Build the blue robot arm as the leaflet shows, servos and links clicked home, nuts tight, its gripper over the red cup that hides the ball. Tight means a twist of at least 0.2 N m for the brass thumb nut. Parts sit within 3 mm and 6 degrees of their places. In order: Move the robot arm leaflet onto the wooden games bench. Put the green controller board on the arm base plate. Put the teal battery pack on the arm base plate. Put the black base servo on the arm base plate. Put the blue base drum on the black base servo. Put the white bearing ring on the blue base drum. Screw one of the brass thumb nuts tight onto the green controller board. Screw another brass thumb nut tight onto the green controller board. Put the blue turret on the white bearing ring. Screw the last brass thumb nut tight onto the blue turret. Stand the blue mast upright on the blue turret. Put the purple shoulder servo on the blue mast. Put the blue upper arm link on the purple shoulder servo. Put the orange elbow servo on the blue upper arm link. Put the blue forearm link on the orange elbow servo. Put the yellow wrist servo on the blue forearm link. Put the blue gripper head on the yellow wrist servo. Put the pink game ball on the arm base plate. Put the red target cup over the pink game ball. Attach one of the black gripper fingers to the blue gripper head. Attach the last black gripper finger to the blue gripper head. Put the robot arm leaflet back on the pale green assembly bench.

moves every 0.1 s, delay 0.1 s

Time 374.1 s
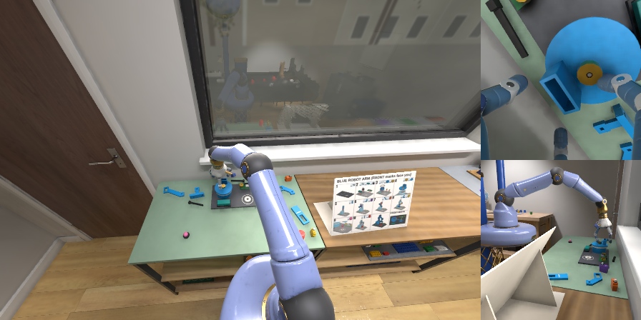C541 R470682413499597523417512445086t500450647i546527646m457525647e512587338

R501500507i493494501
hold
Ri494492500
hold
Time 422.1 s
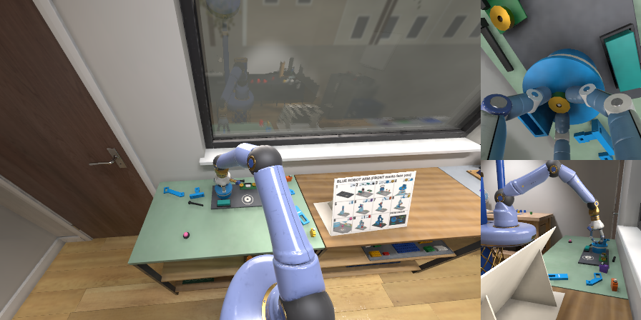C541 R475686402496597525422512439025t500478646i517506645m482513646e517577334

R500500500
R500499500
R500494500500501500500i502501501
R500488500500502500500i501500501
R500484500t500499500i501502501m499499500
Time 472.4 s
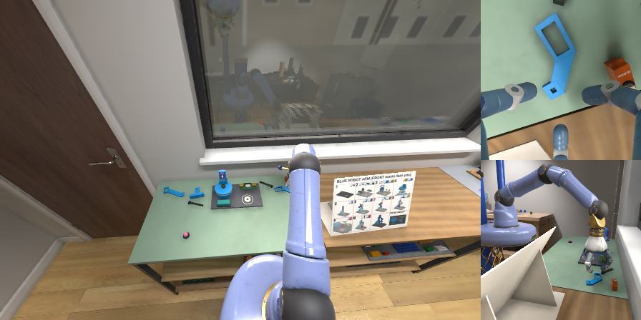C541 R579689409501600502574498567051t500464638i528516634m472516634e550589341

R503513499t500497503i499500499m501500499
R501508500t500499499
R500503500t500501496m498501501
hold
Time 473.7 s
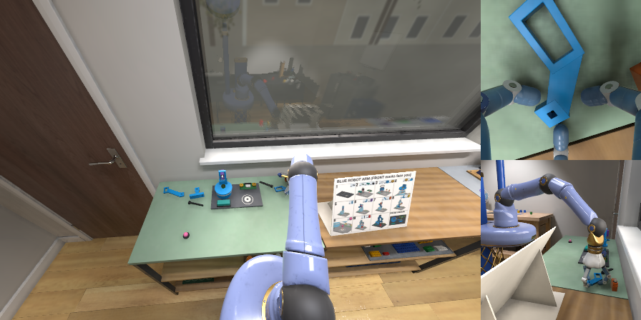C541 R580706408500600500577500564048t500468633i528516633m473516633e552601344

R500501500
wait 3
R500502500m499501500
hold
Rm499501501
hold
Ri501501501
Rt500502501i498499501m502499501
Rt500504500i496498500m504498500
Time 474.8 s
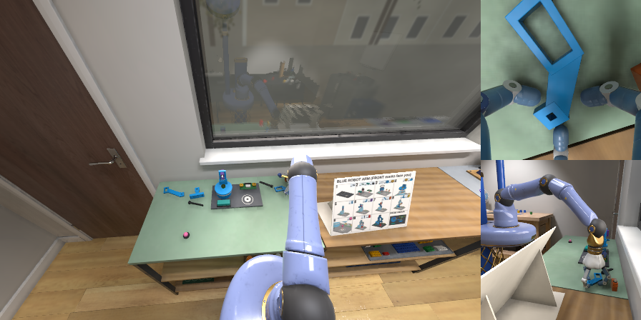C541 R580706409500600500578499563047t500468633i527516632m473516632e552601345

hold
Rt500503500i496498500m504498500
Rt500506500i496498500m504498500
Ri496498501m503498501
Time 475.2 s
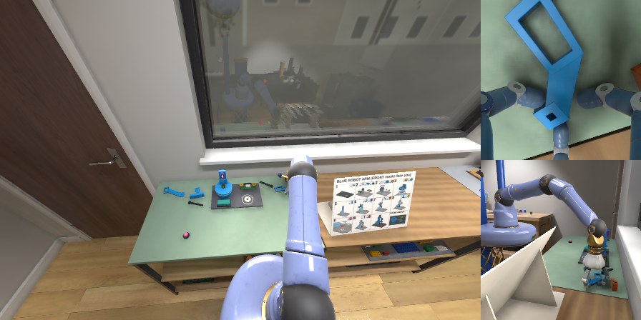C541 R580706408500600500578500563038t500473632i523513632m477514632e552601345

Ri496498501m503498501
Rt500497501i496498501m499500501
Rt500497500i496497500
Rt500501499i498499499m502499499
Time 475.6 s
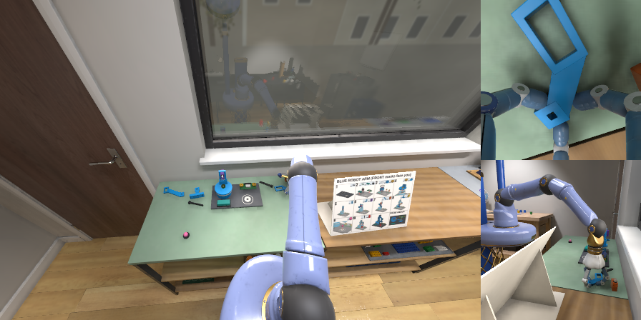C541 R580706409500600500578499563032t500475633i519511633m479512632e552601345

Rt500506497i494496496m508496496
Rt500510496i490494493m512493493
Rt500510495i489493492m512492492
Ri490494493m511491493
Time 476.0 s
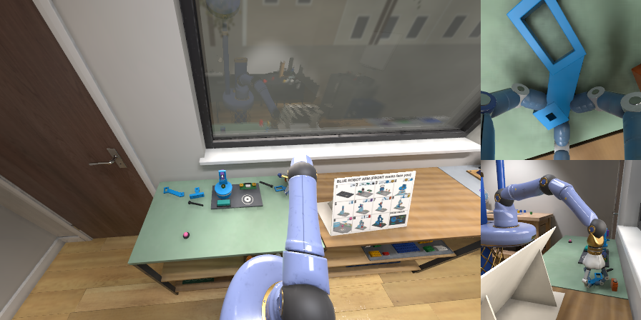C541 R580707408500600500578500563028t500476632i516510631m481513631e552602345

Ri491494494
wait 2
R500491500
R500481500
R500472500
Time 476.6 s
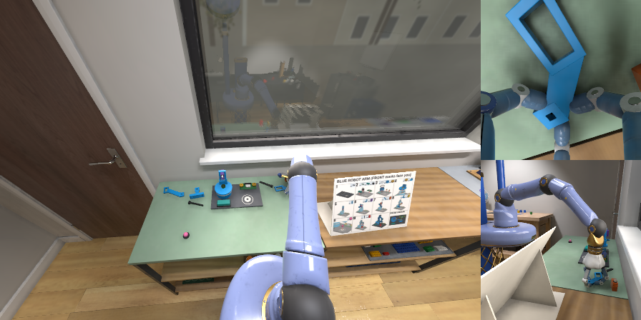C541 R580705408500600500578500563027t500476632i515509631m481513632e552601344

R500468500
R500469499
R500472500
R500476500i492495495m511490492
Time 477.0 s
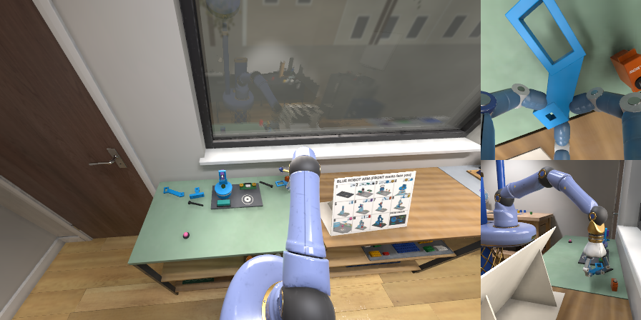C541 R580692408500600501578499563027t500476632i515509630m481513632e551592342

R501481500
R500489500
R500496500
hold
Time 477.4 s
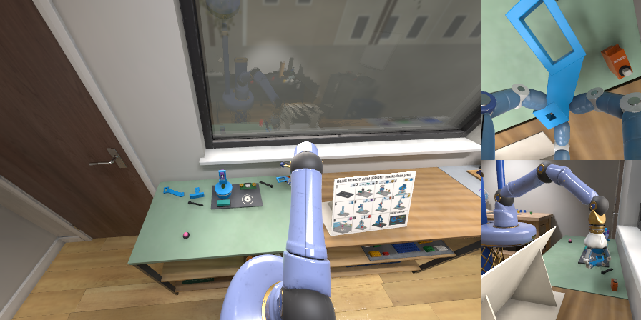C541 R580684408500600500578499563027t500476632i515509630m481512632e551587340

Ri493494496m510489492
hold
R500501499500499500500
R499502496500497501500
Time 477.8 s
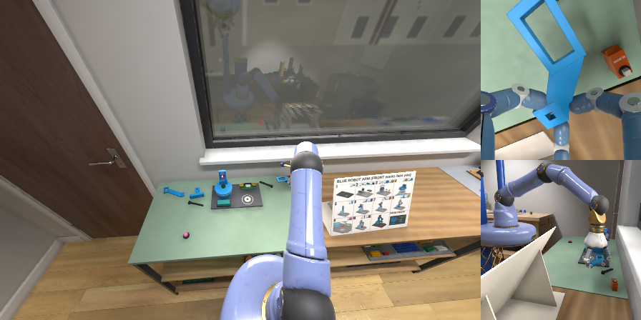C541 R580684408500600500578500563027t500476632i515509631m481512632e551587340

R498504491500495502500
R497505486499492502500
R496507480498488504500
R495509472497482506500e515488491
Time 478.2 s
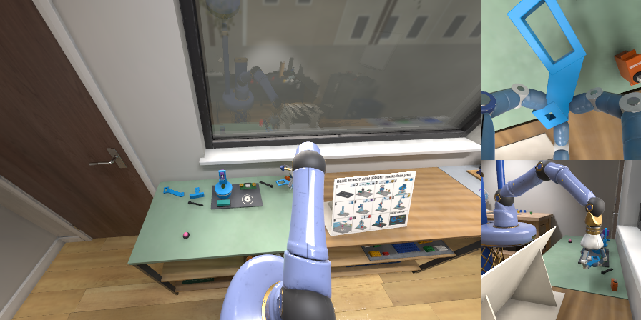C541 R579686403498600499571502571027t500476632i515509631m481512632e551585339

R496509465496475508500e522488488
R497506461494469509500e526492488
R500502460491462510500t500511494i494495496m510488492e526498490
R503496463487454510500e522505494
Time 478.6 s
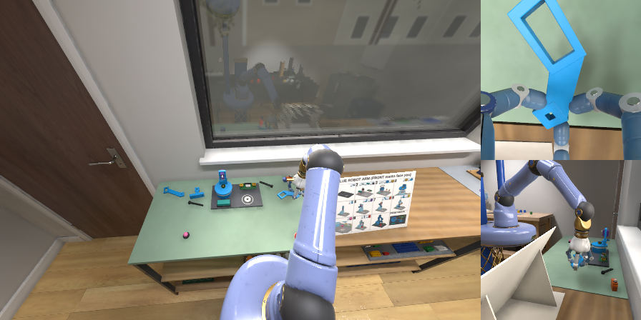C541 R577690388489599489536515592027t500476632i514509631m481512632e559580335

R505489469483447509500e512512502
R505483478479441506500e497516510
R504477489476434501500
R499473502474429494500
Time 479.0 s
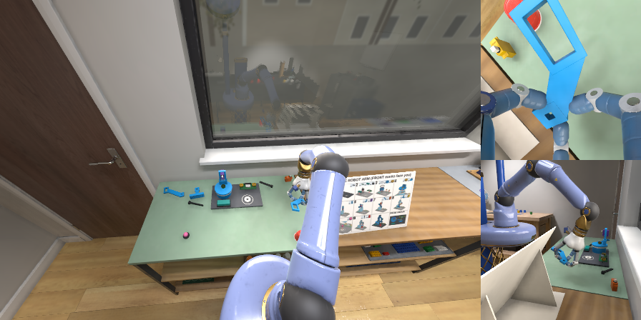C541 R579685375502590457456539581027t500476632i514509631m480511632e564583334

R490471515475426487500i496494497
R480471525480426480500
R471473531486430476500
R461477533492436476500
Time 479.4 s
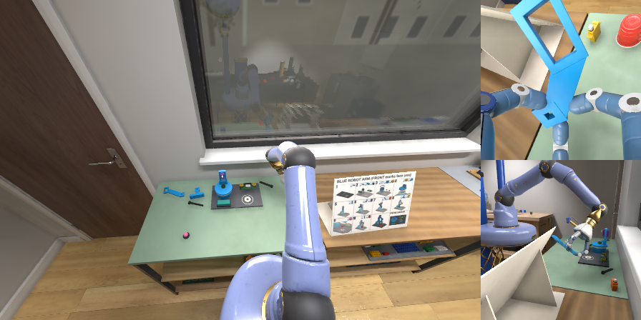C541 R576672382567568468427567489026t500476632i514509631m481511632e543581339

R453482533498442478500
R448487530503448480500
R445491525506455483500e459493485
R441495521507458486500e465498488
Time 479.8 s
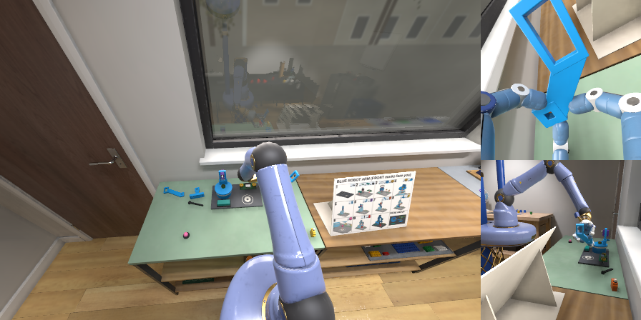C541 R556664398585542533480582447026t500476632i514509631m481511632e519573332

R438498515508461489500e469502490
R435500510510464491500e471507492
R433502505511465493500e473511495
R431504500510466494500e475513497
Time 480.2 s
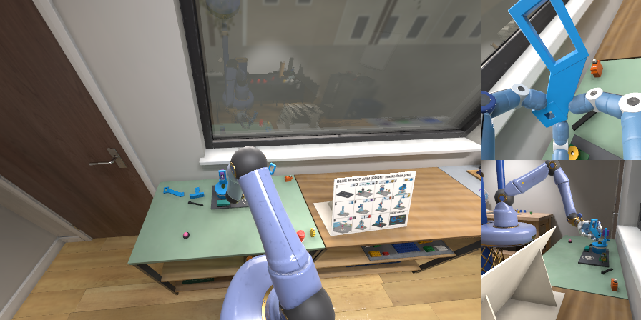C541 R529663405559523578522588458026t500476632i514509631m481511632e505573328

R431505494510468496500e476516498
R433506488510470498500e478518498
R438506484509472499500t500510494i497494498e481518498
R446506482507476499500e484517499
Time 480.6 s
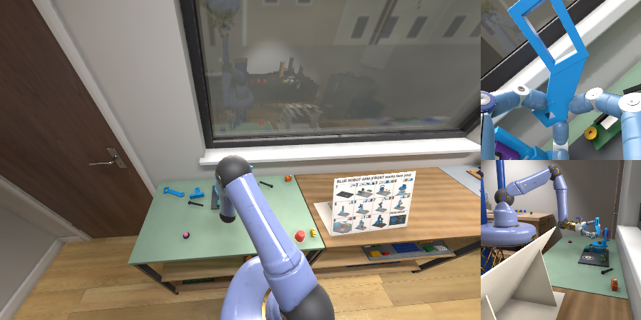C541 R499665401519509598540590484026t500476632i514509631m481511632e495579326

R455506482506480500500e487515500
R466504484505484501500e490512500
R478502489503489501500e494509500
R488501494502494500500
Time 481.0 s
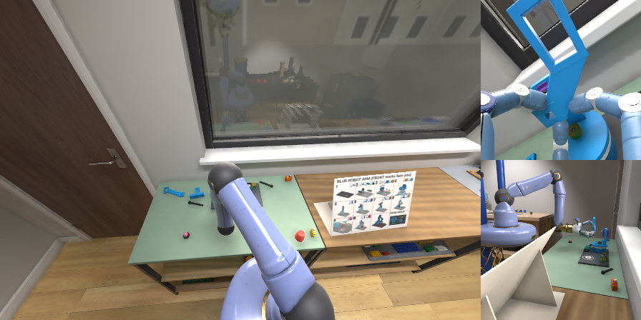C541 R481667394493502600543590501026t500476631i514509632m481511632e490585326

hold
hold
hold
R500499508
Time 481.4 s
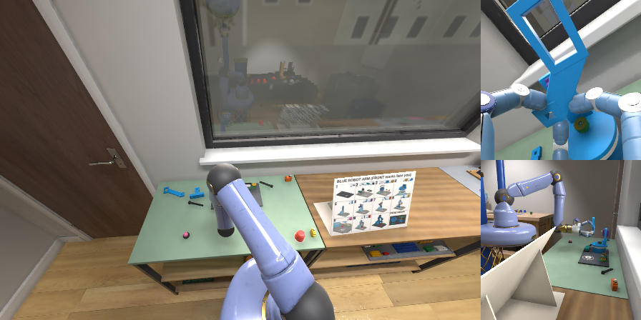C541 R478668393490501599543590504026t500476631i514509632m481511632e489586326

R499499515501500501500i497493497
R499499515
R500499511
R500500506
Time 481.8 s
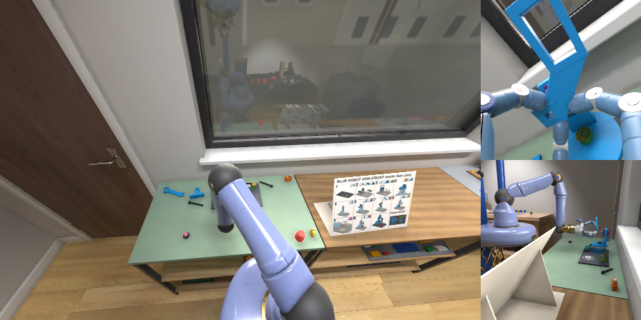C541 R478667398490500599542591505026t500476631i515509632m481511632e489587327

hold
hold
hold
R500500504497499497500
R499501508495499494500
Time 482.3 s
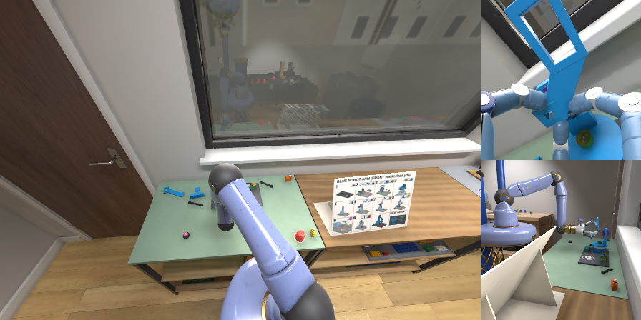C541 R478667399490500599542591505026t500476631i515509632m482511632e490587327

R499501508495500494500
R499500506496500496500
hold
R500500501
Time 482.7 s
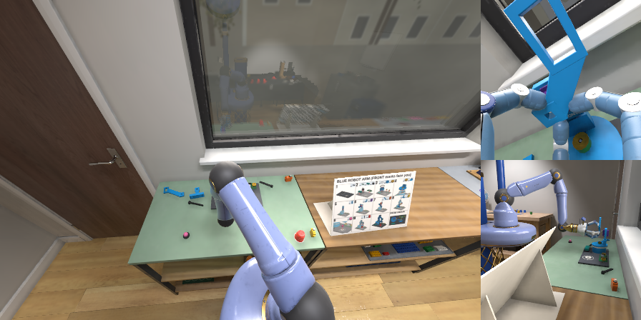C541 R477668403489507599549587499026t500476631i515509632m482511631e491584326

R500500500
hold
hold
R500499501t500510495i498493497
R500499502499500500500
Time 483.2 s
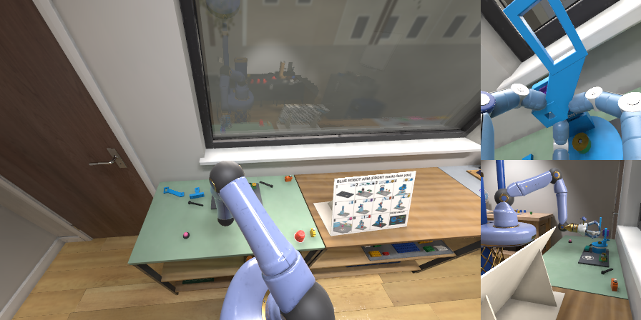C541 R477668403489508599549587499026t500476631i515509632m482511631e491584326

R500499503
R500500503
R500500502
R500500502
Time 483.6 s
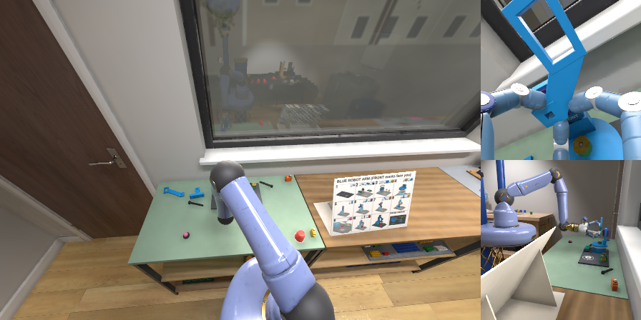C541 R477668404489509599549587498026t500476631i515509632m482511631e491583326

R500500502
R500500502
R500500502
R500500502m508489492
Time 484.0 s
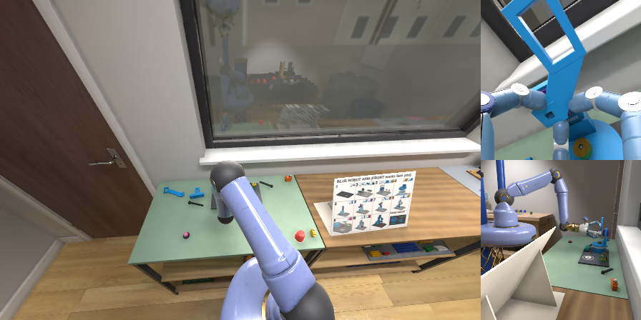C541 R477668405489509599549587498026t500476631i515509632m482511631e491584326

hold
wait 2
R500499500500500501500
R500499500500499502500
R500499500
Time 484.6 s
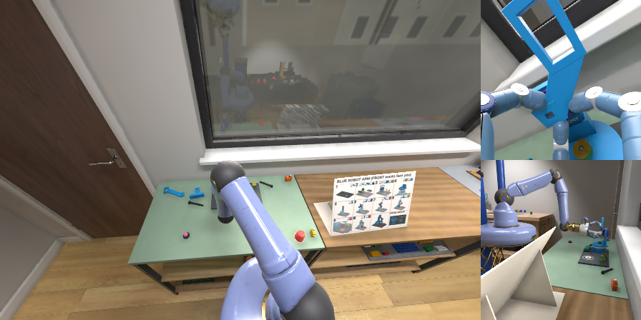C541 R477668405489509599549587498026t500476631i515509632m482511631e491584326

hold
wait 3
R500499501
R500499502499500500500
R500499502498500500500
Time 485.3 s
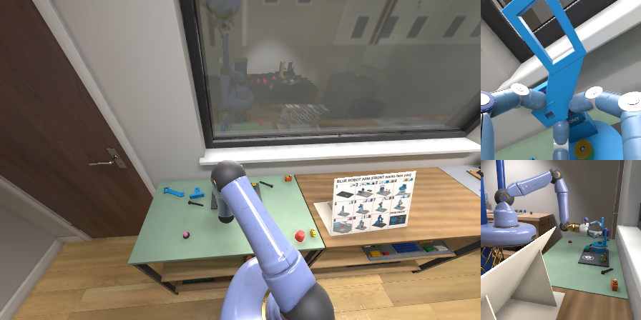C541 R477668406488508599548588498026t500476631i515509632m482511631e492584327

R500499502497500499500
R500498502
R500499502498500500500
R500499504
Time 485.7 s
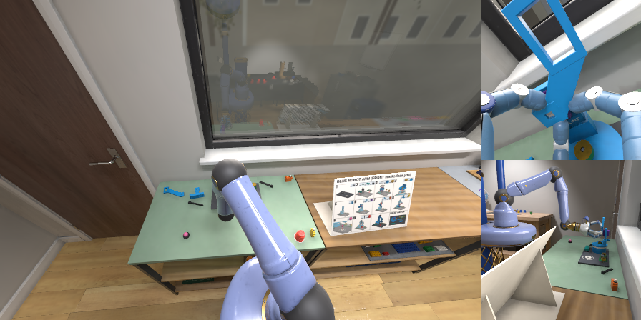C541 R477668406488512599549587495026t500476631i515509631m482511631e493582326

R500499505
R500500500
hold
R500499500
